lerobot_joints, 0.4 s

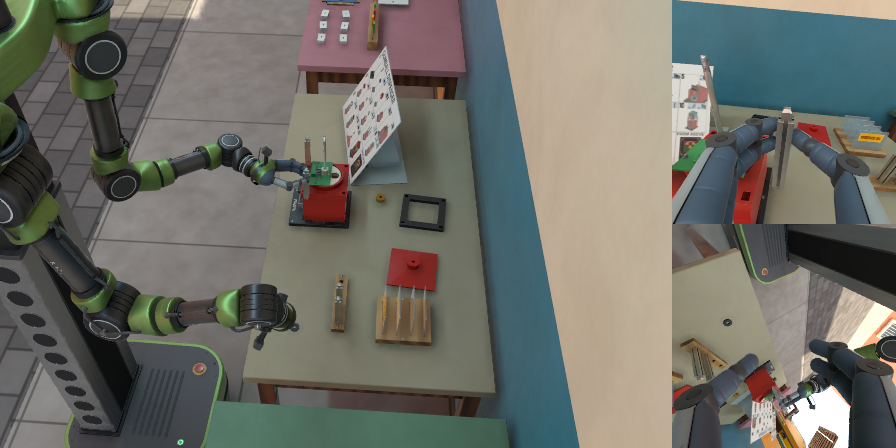R joints 5 10 103 27 -100 -155, 481 -131 277, -42 57 -71, -85 2 52, 55, tips 0 -37 145, 12 35 146, -12 36 146. L joints 43 -12 94 85 -79 -2, 520 361 240, 99 6 -15, 6 -100 -1, 9, tips 0 14 144, 12 -12 147, -12 -13 146. Torso joints 752. Base. Camera 734 -999 1538, -6 67 -74, 100 9 0
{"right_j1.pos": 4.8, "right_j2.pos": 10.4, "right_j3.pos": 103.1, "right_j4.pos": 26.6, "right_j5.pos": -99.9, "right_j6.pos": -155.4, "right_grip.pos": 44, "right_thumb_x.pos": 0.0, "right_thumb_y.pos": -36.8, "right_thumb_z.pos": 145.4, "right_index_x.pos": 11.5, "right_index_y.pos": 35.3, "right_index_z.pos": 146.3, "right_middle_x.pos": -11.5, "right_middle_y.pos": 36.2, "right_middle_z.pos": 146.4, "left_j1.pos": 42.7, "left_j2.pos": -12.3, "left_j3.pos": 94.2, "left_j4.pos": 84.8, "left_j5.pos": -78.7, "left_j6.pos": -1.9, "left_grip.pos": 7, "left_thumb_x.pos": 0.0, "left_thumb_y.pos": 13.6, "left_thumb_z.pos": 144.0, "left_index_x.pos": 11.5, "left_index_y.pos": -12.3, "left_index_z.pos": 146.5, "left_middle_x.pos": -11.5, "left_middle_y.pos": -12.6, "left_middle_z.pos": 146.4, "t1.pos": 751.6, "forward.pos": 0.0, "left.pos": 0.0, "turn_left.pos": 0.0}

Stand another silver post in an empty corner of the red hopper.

{"right_j1.pos": 4.8, "right_j2.pos": 10.3, "right_j3.pos": 103.1, "right_j4.pos": 26.5, "right_j5.pos": -99.9, "right_j6.pos": -155.4, "right_grip.pos": 44, "right_thumb_x.pos": 0.0, "right_thumb_y.pos": -37.0, "right_thumb_z.pos": 145.5, "right_index_x.pos": 11.5, "right_index_y.pos": 35.6, "right_index_z.pos": 146.3, "right_middle_x.pos": -11.5, "right_middle_y.pos": 36.0, "right_middle_z.pos": 146.4, "left_j1.pos": 50.0, "left_j2.pos": -9.6, "left_j3.pos": 92.4, "left_j4.pos": 84.2, "left_j5.pos": -85.6, "left_j6.pos": -2.1, "left_grip.pos": 0, "left_thumb_x.pos": 0.0, "left_thumb_y.pos": -14.4, "left_thumb_z.pos": 129.0, "left_index_x.pos": 11.5, "left_index_y.pos": 15.6, "left_index_z.pos": 131.6, "left_middle_x.pos": -11.5, "left_middle_y.pos": 13.3, "left_middle_z.pos": 132.5, "t1.pos": 751.6, "forward.pos": -0.1, "left.pos": 0.1, "turn_left.pos": 0.0}
